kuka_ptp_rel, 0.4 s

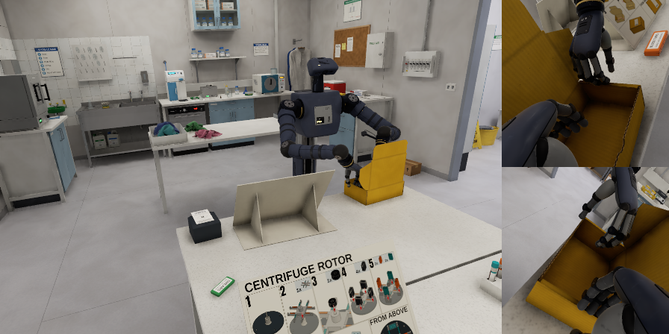R joints 56 24 -46 67 85 -86 -63, 580 -114 92, -6 1 -100, -5 100 1, 24, tips 15 25 124, 21 63 124, 4 65 123, -12 69 121, -28 72 110. L joints 47 36 -53 107 56 -65 22, 517 55 116, -9 -18 -98, -79 61 -4, 74, tips 15 -3 124, 21 -91 125, 4 -91 125, -13 -92 121, -27 -92 108. Torso joints 724. Base. Camera 1778 -1067 726, -89 31 -34, 34 94 -5

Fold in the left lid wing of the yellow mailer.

R: PTP_REL {A1 -0.41, A2 -0.46, A3 -0.02, A4 -1.28, A5 -0.11, A6 0.53, A7 -1.31}
R: GRIP(32.3)
R: SET_index({index_x 0.0, index_y 4.9, index_z 1.5})
R: SET_middle({middle_x -0.4, middle_y 3.2, middle_z 2.0})
R: SET_ring({ring_x -1.0, ring_y -0.5, ring_z 0.1})
L: PTP_REL {A1 1.76, A2 -3.75, A3 -3.69, A4 -11.63, A5 3.27, A6 3.55, A7 -16.52}
L: GRIP(82.1)
L: SET_thumb({thumb_x 0.0, thumb_y 2.5, thumb_z 0.0})
L: SET_index({index_x 0.1, index_y -2.9, index_z 0.0})
L: SET_middle({middle_x 0.0, middle_y -3.3, middle_z 0.0})
L: SET_ring({ring_x -0.1, ring_y -2.8, ring_z 0.0})
L: SET_little({little_x 0.1, little_y -2.7, little_z -1.2})
